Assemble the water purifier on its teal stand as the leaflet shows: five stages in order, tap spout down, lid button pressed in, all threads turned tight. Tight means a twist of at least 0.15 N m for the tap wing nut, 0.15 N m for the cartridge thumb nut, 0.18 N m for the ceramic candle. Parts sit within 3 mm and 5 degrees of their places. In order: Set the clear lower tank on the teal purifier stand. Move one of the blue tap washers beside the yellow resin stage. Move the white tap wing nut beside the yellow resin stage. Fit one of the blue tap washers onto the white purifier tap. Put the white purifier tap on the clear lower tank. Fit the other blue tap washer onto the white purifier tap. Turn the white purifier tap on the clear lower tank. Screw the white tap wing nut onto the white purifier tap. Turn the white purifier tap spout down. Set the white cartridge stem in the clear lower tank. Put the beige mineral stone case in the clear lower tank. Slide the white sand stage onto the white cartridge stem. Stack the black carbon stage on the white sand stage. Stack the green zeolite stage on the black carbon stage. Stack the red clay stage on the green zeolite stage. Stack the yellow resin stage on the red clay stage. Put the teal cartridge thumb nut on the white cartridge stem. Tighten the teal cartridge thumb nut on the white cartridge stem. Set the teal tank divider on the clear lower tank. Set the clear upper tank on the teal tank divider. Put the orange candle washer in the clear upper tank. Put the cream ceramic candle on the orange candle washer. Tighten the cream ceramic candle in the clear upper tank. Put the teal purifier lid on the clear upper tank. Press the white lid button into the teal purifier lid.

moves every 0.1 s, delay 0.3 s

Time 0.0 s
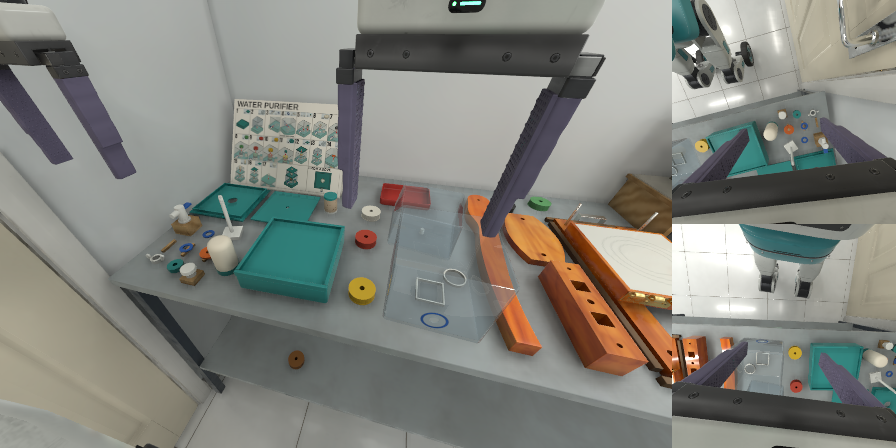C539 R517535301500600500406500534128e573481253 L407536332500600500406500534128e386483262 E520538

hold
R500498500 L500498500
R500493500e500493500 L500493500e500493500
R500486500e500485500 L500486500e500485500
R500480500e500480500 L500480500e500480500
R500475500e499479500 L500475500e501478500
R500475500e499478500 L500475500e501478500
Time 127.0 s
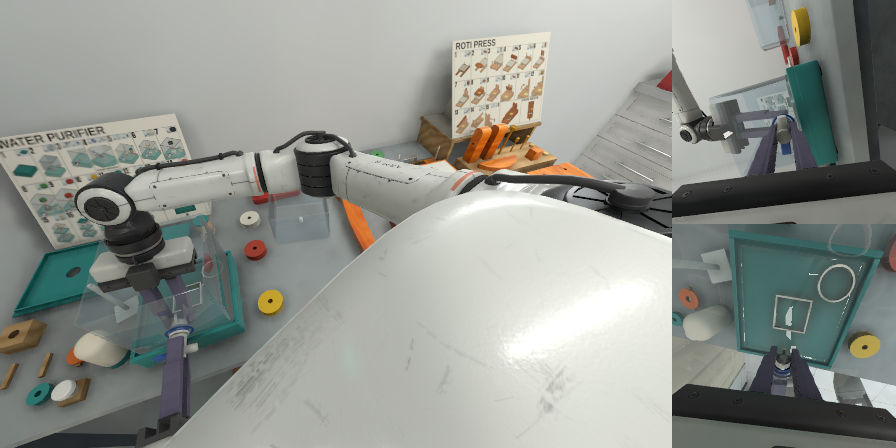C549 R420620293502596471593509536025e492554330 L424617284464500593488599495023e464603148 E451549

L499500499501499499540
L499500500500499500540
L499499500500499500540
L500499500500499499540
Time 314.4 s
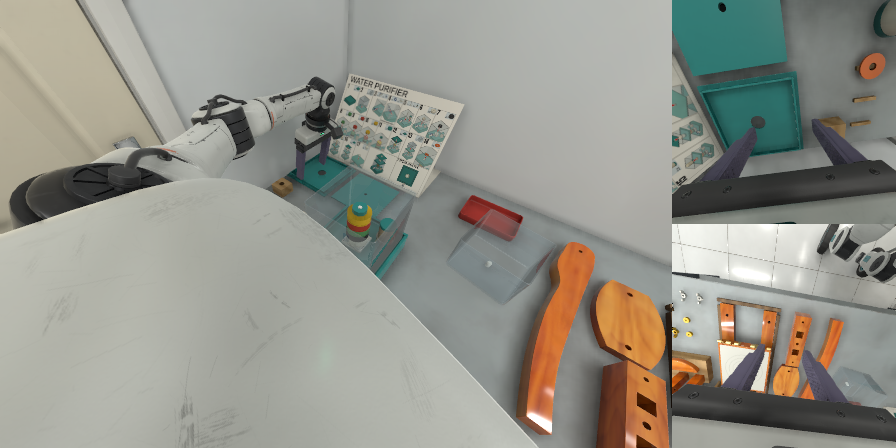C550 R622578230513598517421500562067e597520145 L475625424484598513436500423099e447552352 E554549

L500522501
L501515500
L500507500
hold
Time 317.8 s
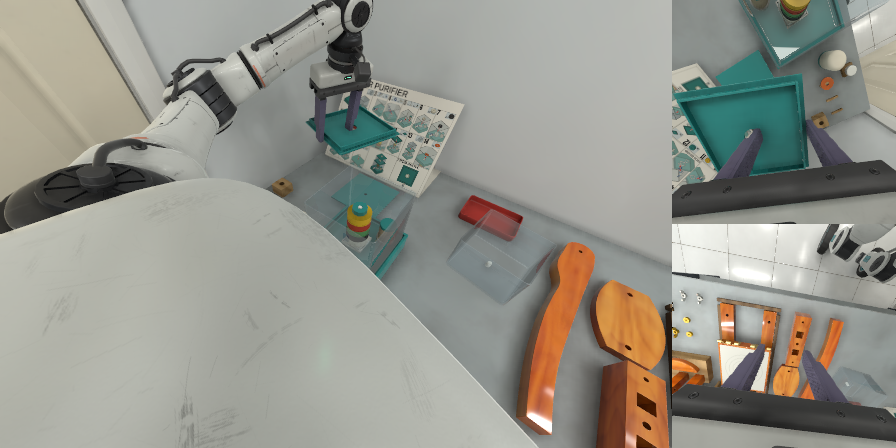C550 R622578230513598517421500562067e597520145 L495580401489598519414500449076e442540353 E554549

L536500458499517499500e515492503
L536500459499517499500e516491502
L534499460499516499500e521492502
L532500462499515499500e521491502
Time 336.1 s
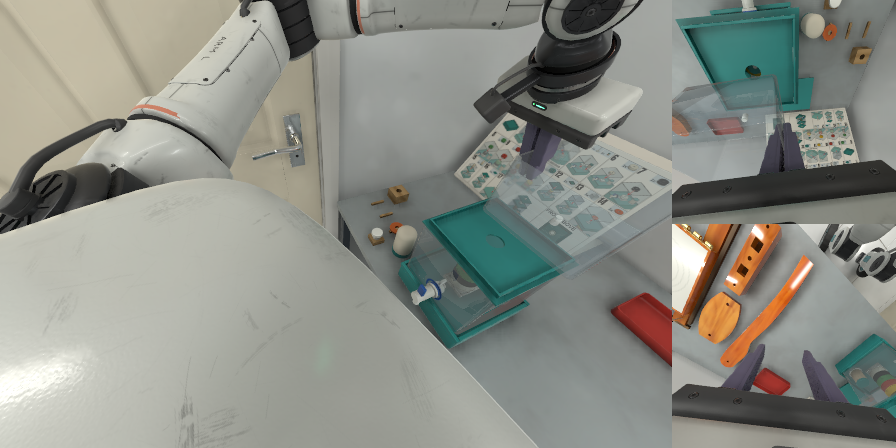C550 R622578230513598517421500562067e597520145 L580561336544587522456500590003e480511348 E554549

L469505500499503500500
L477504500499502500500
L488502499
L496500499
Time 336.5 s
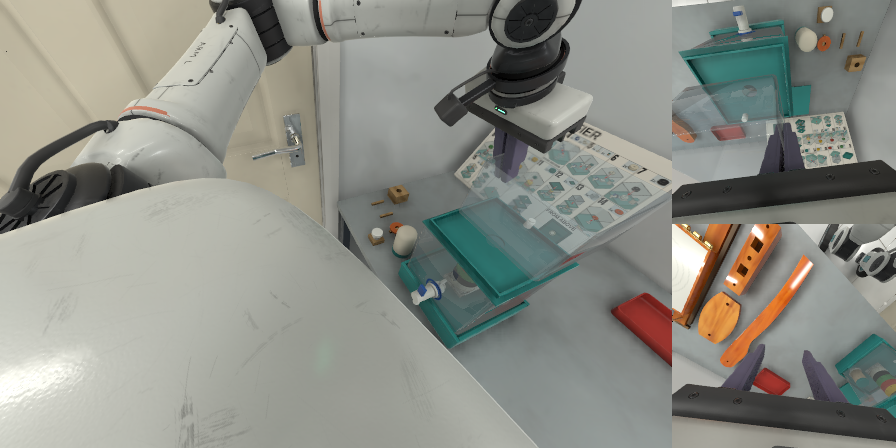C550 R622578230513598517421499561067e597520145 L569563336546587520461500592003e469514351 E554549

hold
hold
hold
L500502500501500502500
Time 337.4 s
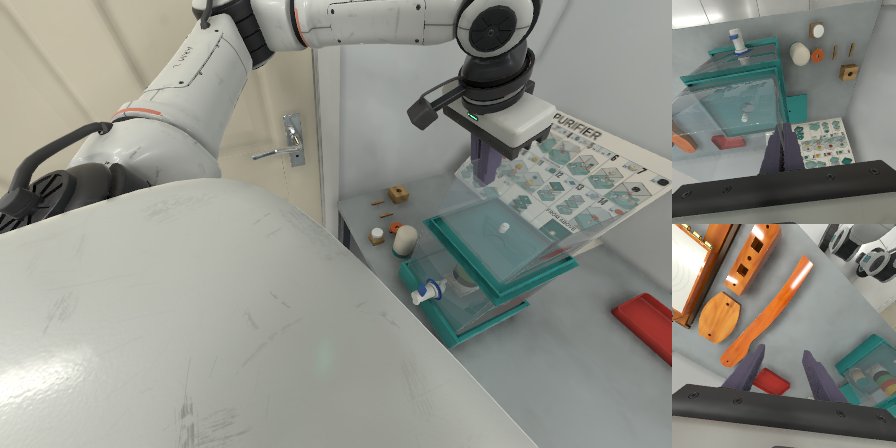C550 R622578230513598517421500562067e597520145 L562566336542588521462496593003e465514352 E554549

L504502498499500498500e501498499
L500503499498500497500
L498503500498500496500
L498504500497500496500
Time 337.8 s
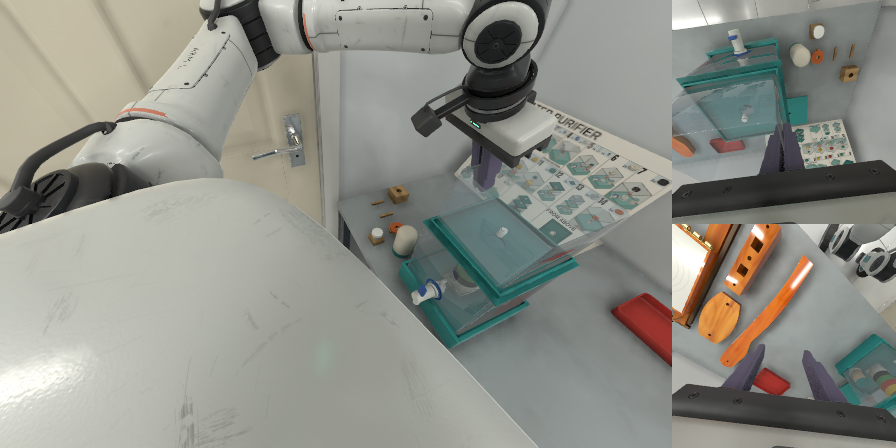C550 R622578230513598517421500561067e597520145 L564568336541589521462496592003e467515352 E554549

L498506500
L497506500
L498504500
hold
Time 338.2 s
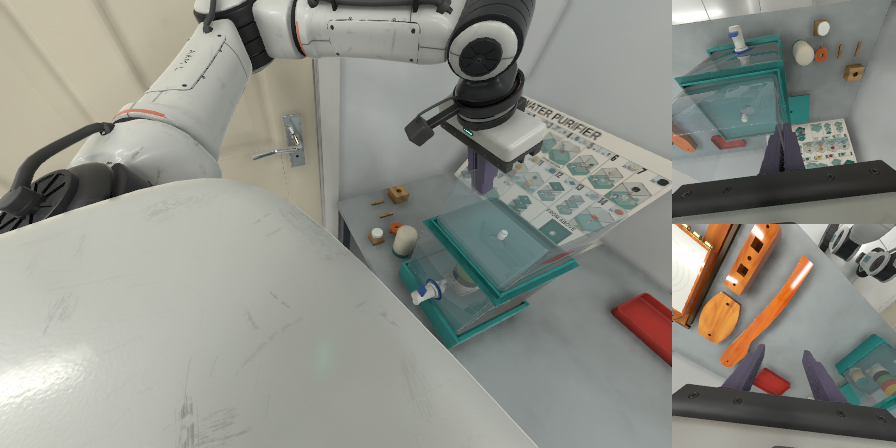C550 R622578230513598517421500561067e597520145 L563570336546587519462500592003e464516352 E554549

hold
hold
L500500500500500500527
hold
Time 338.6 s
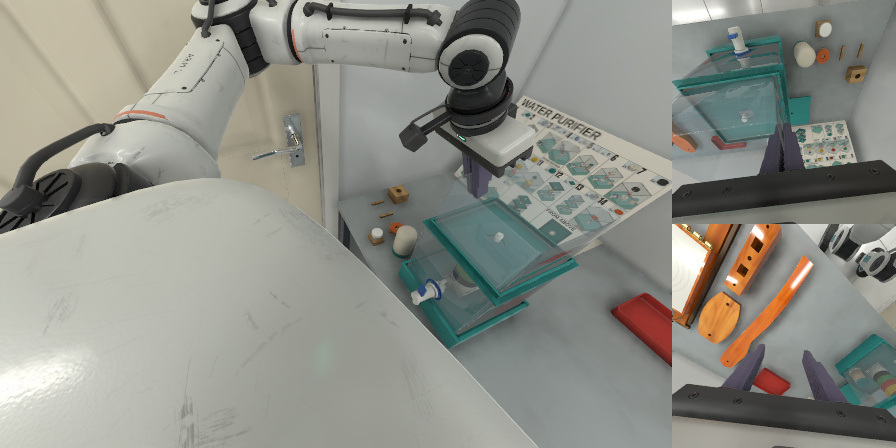C550 R622578230513598517421500561067e597520145 L563572336546587519462500592003e463518353 E554549

hold
hold
hold
hold
L500495500
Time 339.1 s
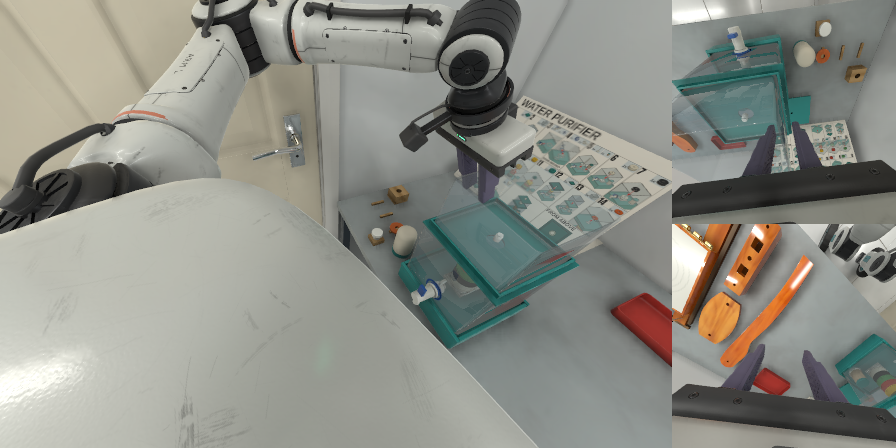C550 R622578230513598517421500562067e597520145 L563572336546587519462500592030e463518353 E554549

L500484500
L500471499
L500460500
L498457505499498502500
L494461512497495504500e503481494
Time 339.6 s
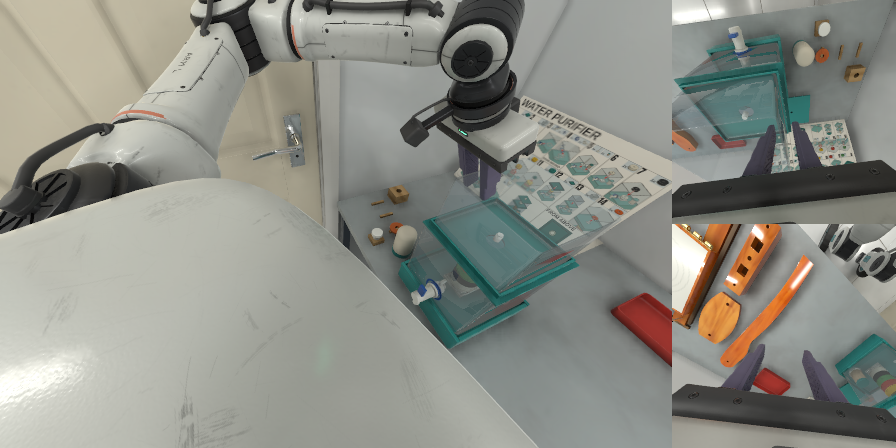C550 R622578230513598517421500562067e597520145 L563569336546587519462500592030e463517353 E554549

L488474521494492508500
L482490530492488511500
L480510534491486512504
L481527532492486512500
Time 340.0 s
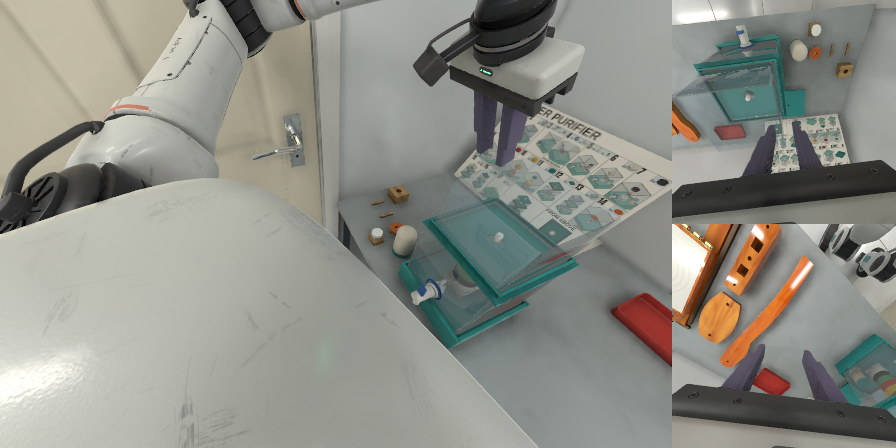C550 R622578230513598517421500562067e597520145 L561551338543588518459501591030e464510351 E554549

L484539525494489510509
L489547517496492507500e498514504
L492550512497494504508
L494550511498495504500
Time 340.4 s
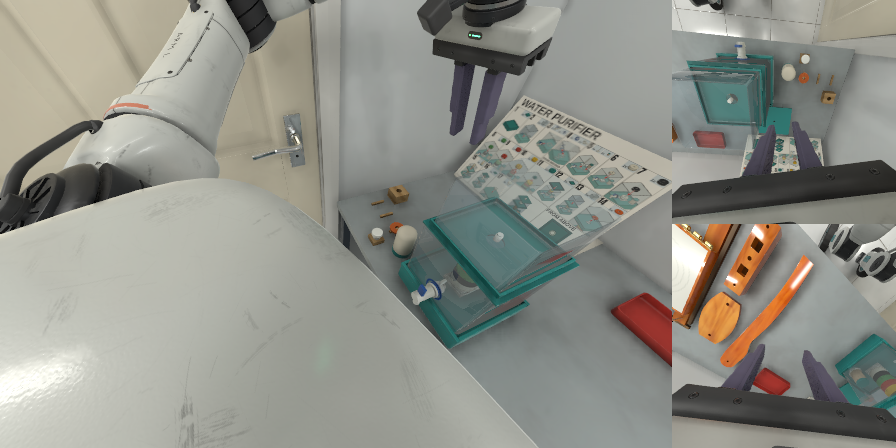C550 R622578230513598517421500561067e597520145 L553554352524596512442504581030e465510351 E554549

L493551511498496504505
L494550511497496504500
L493550510497495504504e502515502
L493550510498495503500
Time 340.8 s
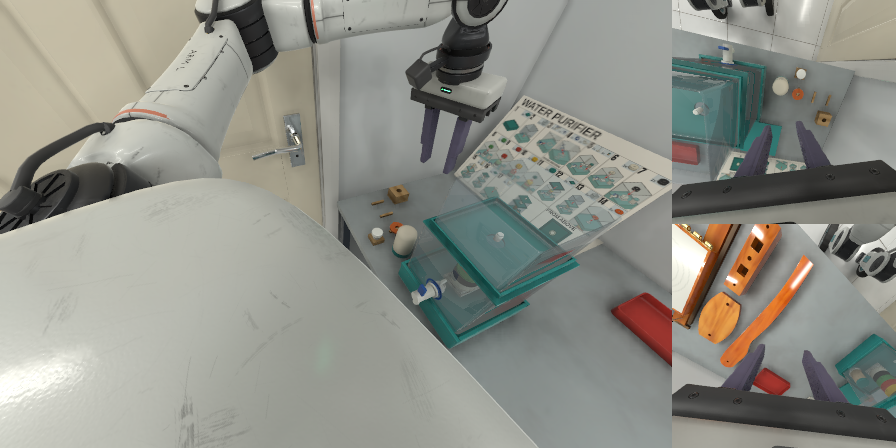C550 R622578230513598517421500561067e597520145 L549575358514599509433503575043e465517353 E554549

L493550510498496503505
L493550511497496504500
L494549510497496504504
L494547509498495503500e511517499
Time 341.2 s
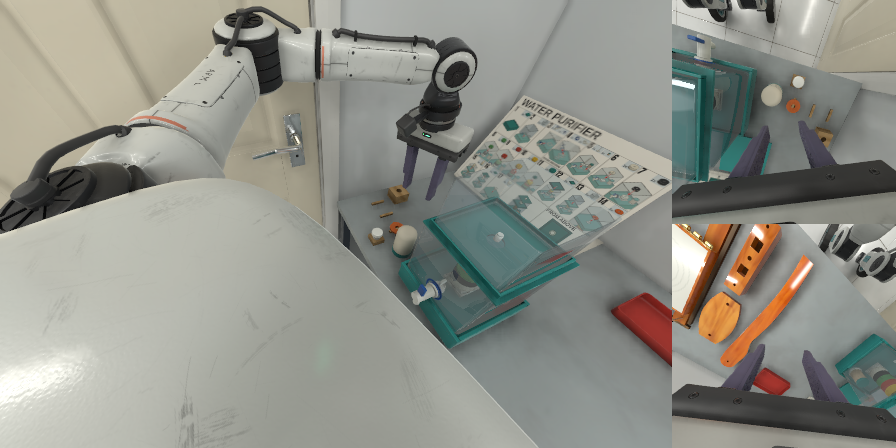C550 R622578230513598517421500562067e597520145 L546598363508600505428502570052e466525354 E554549

L495540508499496502500
L498529504499498501500
L499518502
hold
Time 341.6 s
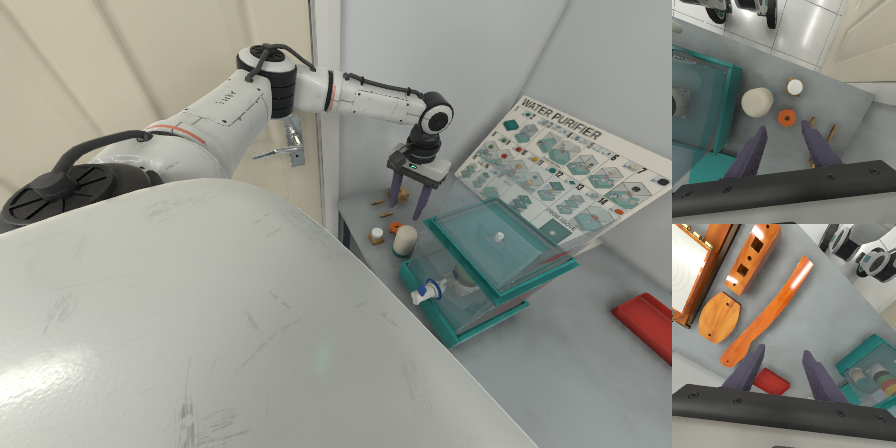C550 R622578230513598517421500562067e597520145 L543619367501600501424501565061e470534353 E554549

hold
hold
hold
L501505500
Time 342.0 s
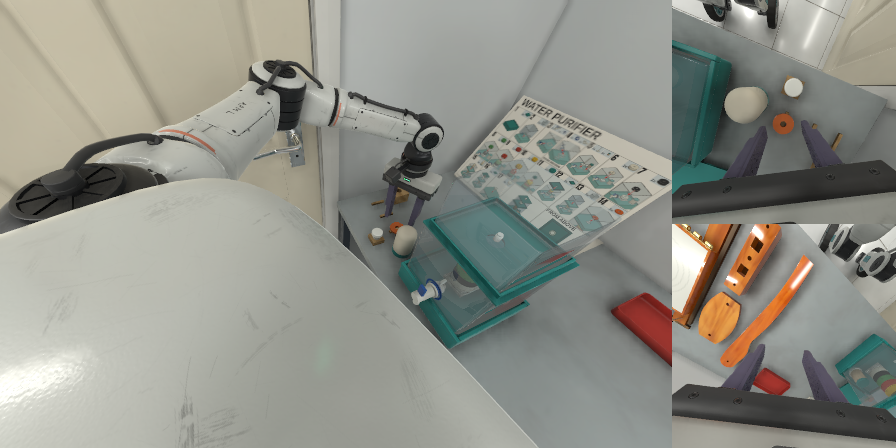C550 R622578230513598517421500561067e597520145 L543628368500600500422501563061e472538353 E554549

L501511500500500501500
L501516500
L501518500
L500516499
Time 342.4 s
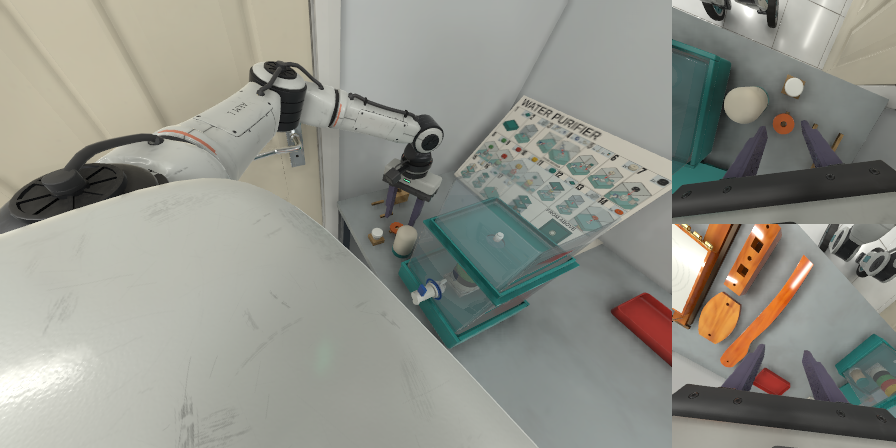C550 R622578230513598517421500562067e597520145 L543630368500600500422500563061e473538353 E554549

L500511500
hold
hold
L500500500500500500460
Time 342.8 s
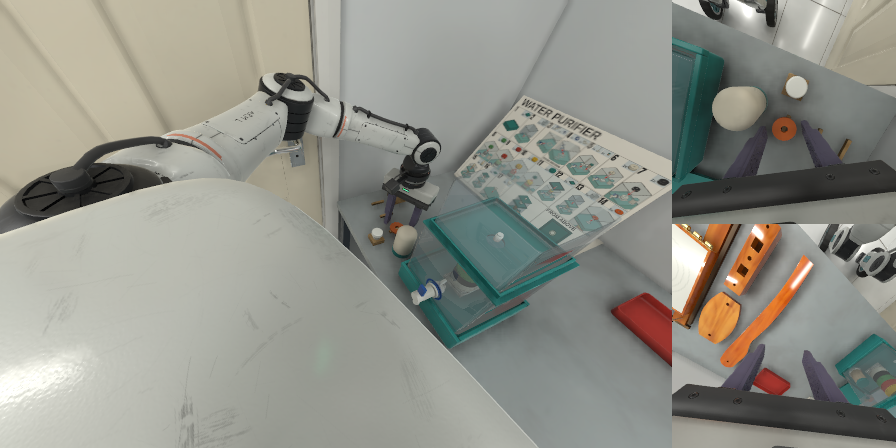C550 R622578230513598517421500562067e597520145 L543637368500600500423500563061e475542352 E554549

L500500500500500500460
L500500500500500500460
hold
L500500500500500500460
L500500500500500500490
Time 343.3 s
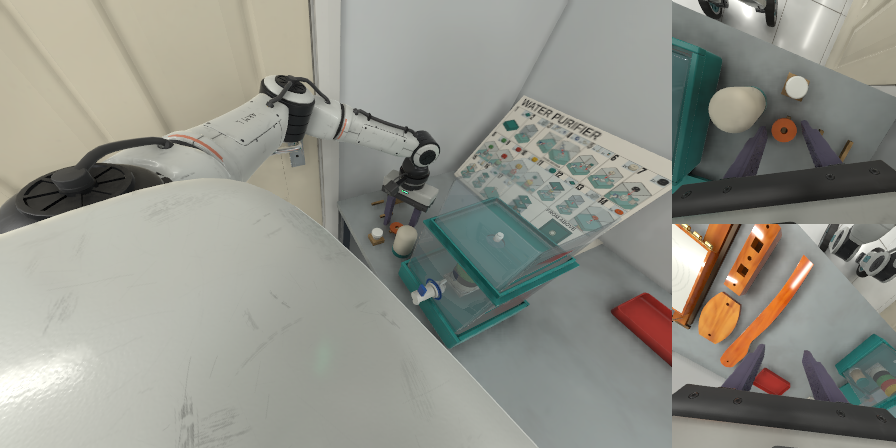C550 R622578230513598517421500562067e597520145 L543637368500600500423500563061e475542352 E554549

L500500500500500500490
L500500500500500500490
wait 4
L500491500
L501480500
L504467500e499483502
L509458499500499500500e502479501
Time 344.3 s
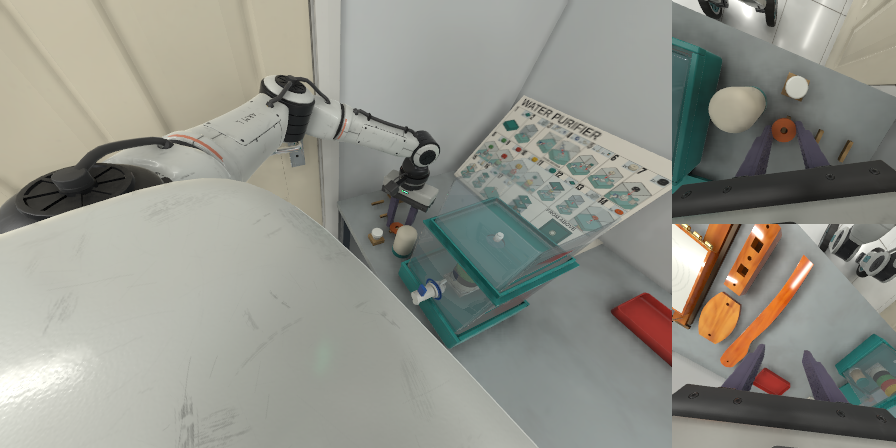C550 R622578230513598517421500562067e597520145 L543637368500600500423500563041e475542352 E554549

L516454497500498500500e509480499
L522454496500498501500
L525454497500498501500
L526454496500497500500
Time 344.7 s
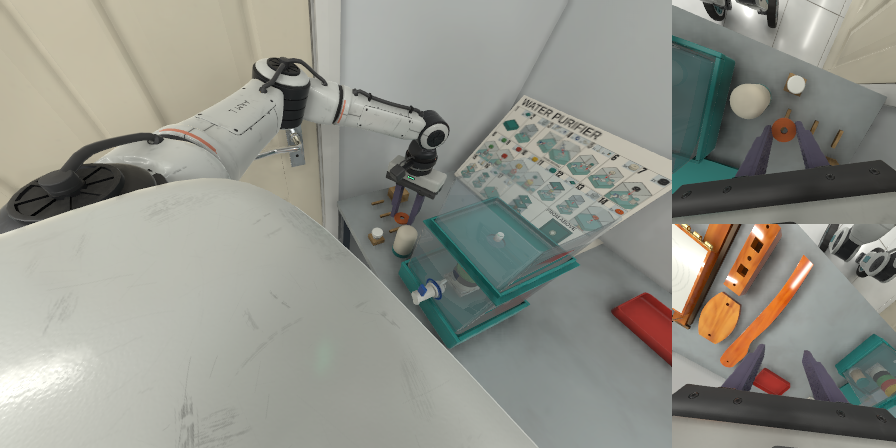C550 R622578230513598517421500562067e597520145 L545624368500600500422500563041e474536353 E554549

L526454496500497500500
L525454496500497500500
L526454496500497500500e527480485
L526454497e530477481
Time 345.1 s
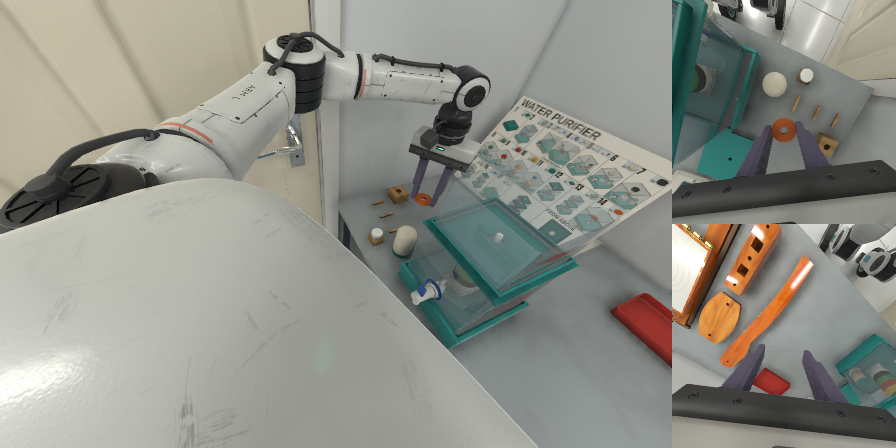C550 R622578230513598517421500562067e597520145 L555604366500600500420500560041e482529350 E554549

L526454497501498500500
L525455496501497500500
L523456492500497500500
L521457487500496500500
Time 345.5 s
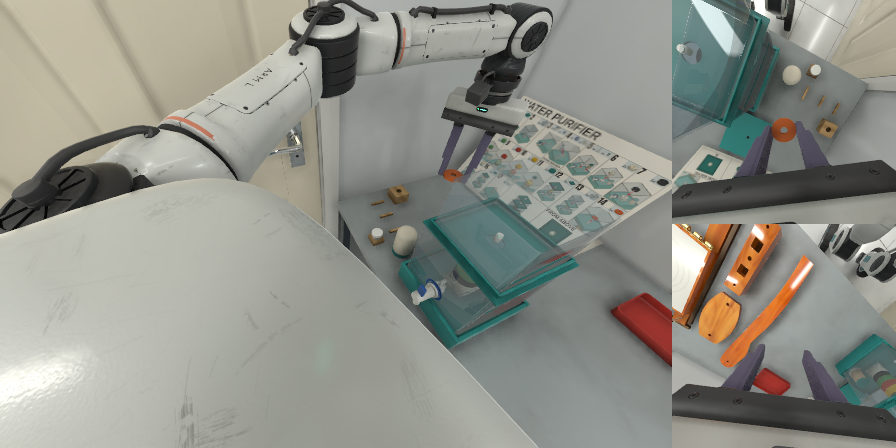C550 R622578230513598517421500562067e597520145 L566583365500600500418500557041e495520344 E554549

L515460478501495500500
L509464467501495500500
L501473460500495500500
L494482456500495500500e478483513
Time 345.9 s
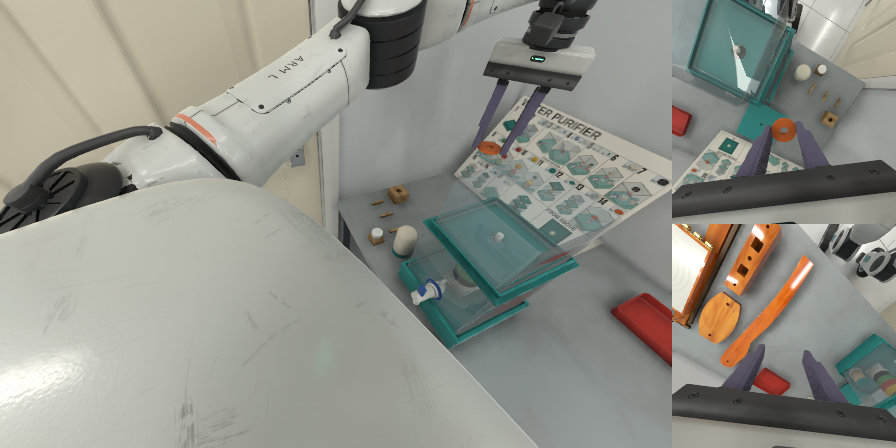C550 R622578230513598517421500562067e597520145 L577564361500600499415500553041e511513330 E554549

L489488452499495500500e477485514
L487491450499495500500
L488502455498495500500
L490515462498496500500
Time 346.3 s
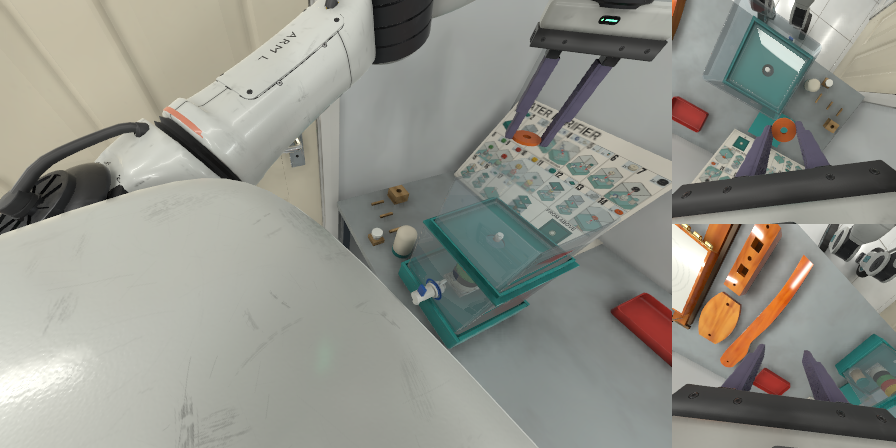C550 R622578230513598517421500561067e597520145 L578551344500600501411499546041e507505330 E554549

L493529476498497501500
L497538491
L500543498e497516509
L500544500
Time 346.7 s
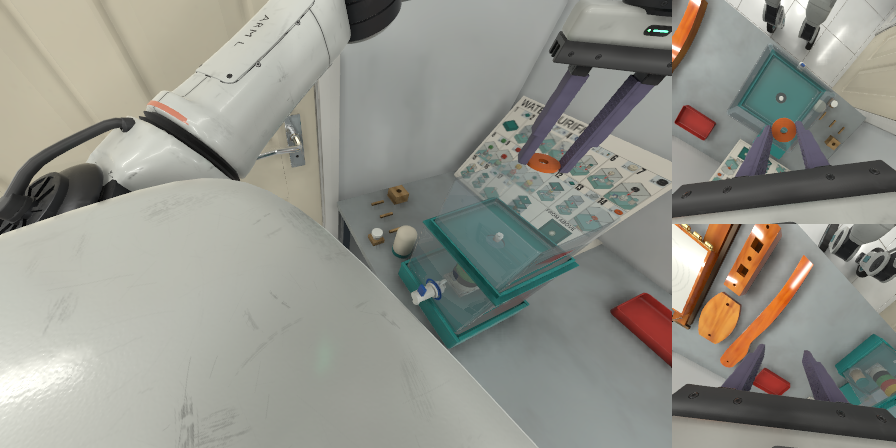C550 R622578230513598517421499561067e597520145 L573552325500600501408500540041e501503334 E554549

L499538500
L500530500
L500517500
L500506500
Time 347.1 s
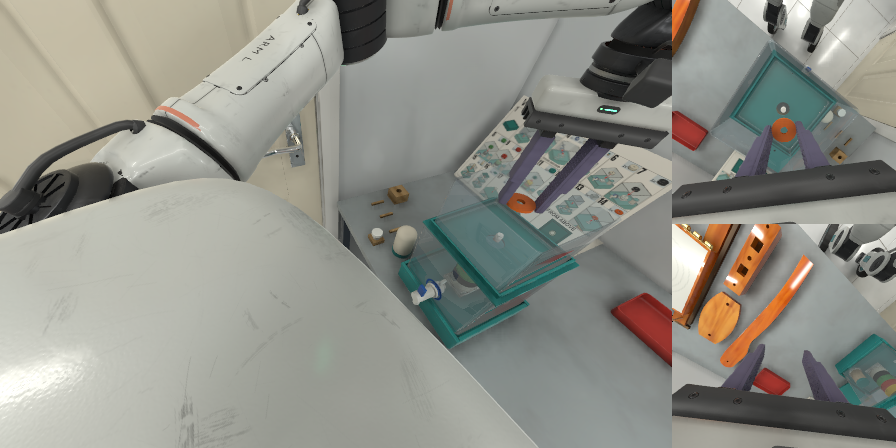C550 R622578230513598517421500562067e597520145 L572570322499600500408499538041e500510338 E554549

hold
L500500500
hold
L497502494
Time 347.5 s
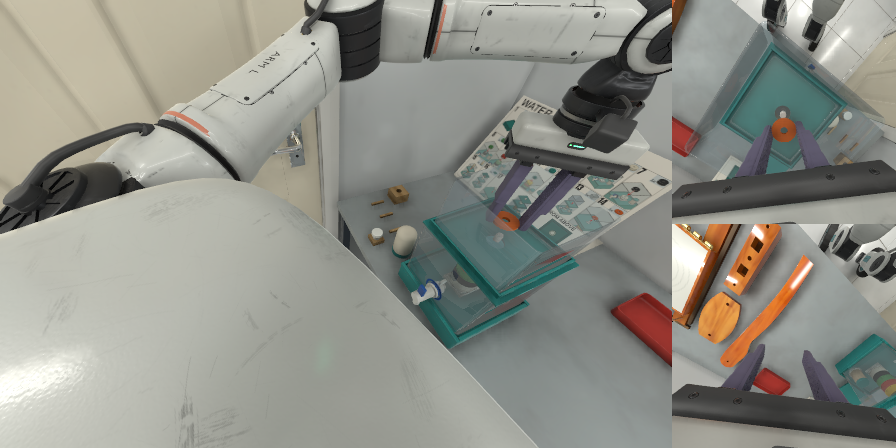C550 R622578230513598517421500562067e597520145 L572578323499600500408499538041e500514340 E554549

L494503487
L493506487
L495509491
L497510496
L499509499
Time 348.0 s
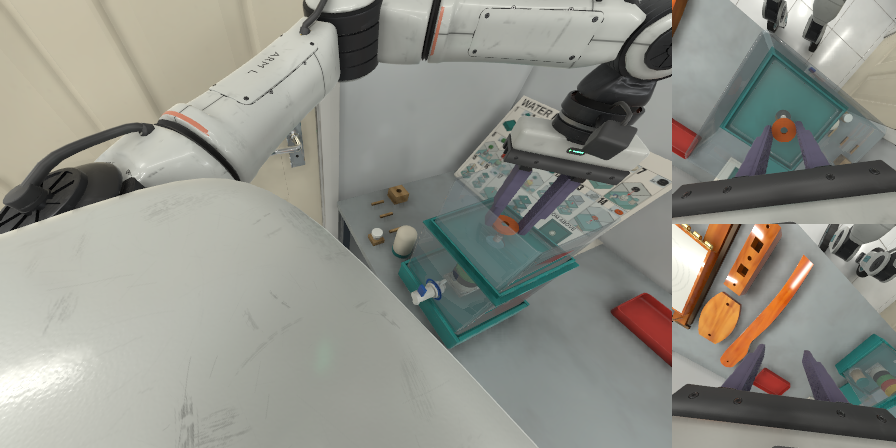C550 R622578230513598517421500562067e597520145 L571579320499600500408500538041e499514340 E554549

L500508500
L500508500
L500506500
L500502500500500499500e499497500
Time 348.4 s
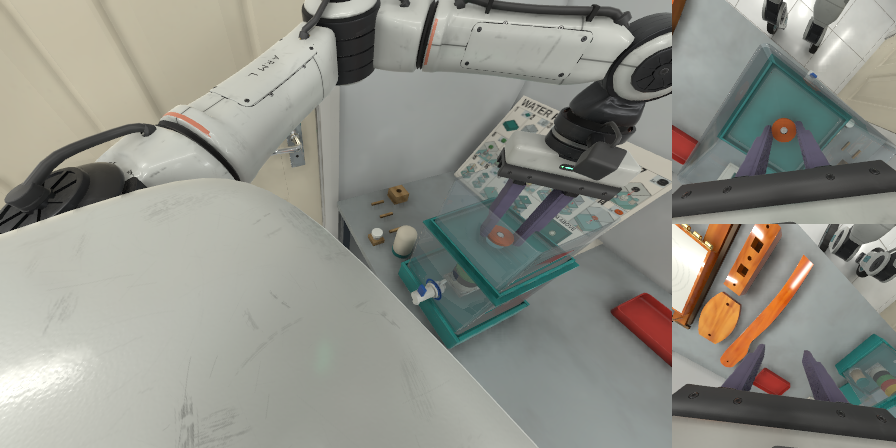C550 R622578230513598517421500561067e597520145 L570583317499600500408500538041e498516341 E554549

hold
hold
L500501500500500500513
hold
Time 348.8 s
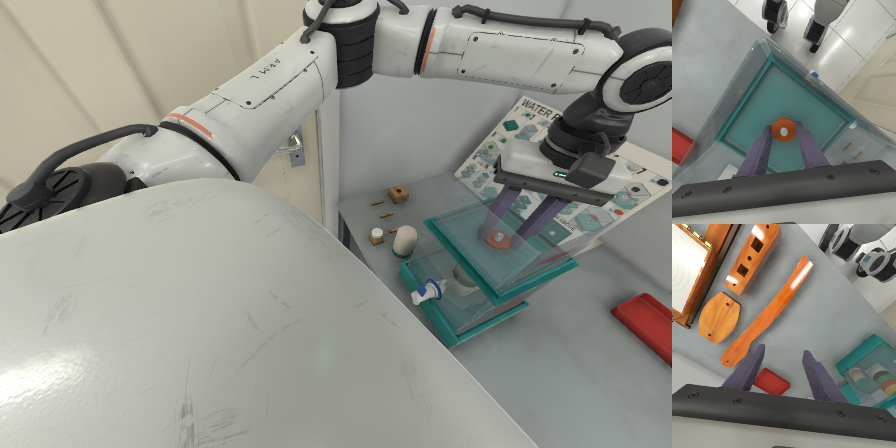C550 R622578230513598517421500561067e597520145 L570585317500600500408500538041e498516341 E554549

hold
hold
L500500500
L500490500
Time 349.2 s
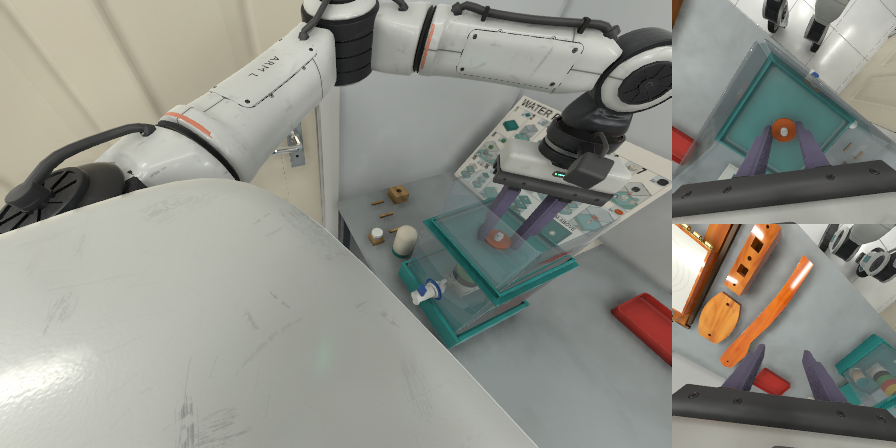C550 R622578230513598517421500562067e597520145 L570585317500600500408500538042e498516341 E554549

L500478500
L501463500
L500453500
L500448500e499476491
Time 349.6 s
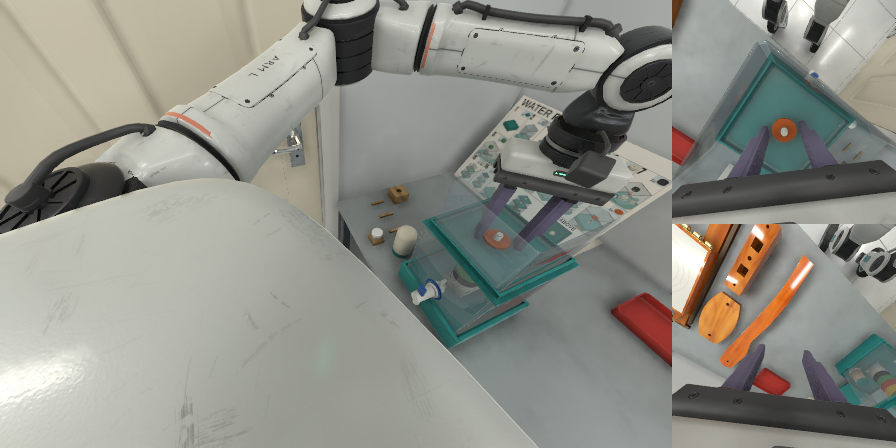C550 R622578230513598517421500562067e597520145 L570583317500600500408500538054e498515341 E554549

L501448501500501500500e502475488
L510456509500505500500
L521467519500509500500
L527482529500517500500
